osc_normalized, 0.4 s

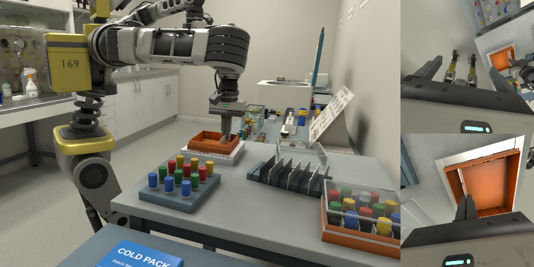R 364 -264 70, 0 0 -100, -62 78 0, 1. L 402 27 326, 0 0 -100, 0 -100 0, 110. Base. Camera -175 -983 337, 50 82 -28, 86 -51 3

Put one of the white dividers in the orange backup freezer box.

[0.000, 0.000, -0.044, 0.000, 0.000, 0.000, 1.00, 0.000, 0.000, 0.000, 0.000, 0.000, 0.000, -1.00, 0.000, 0.000, 0.000]
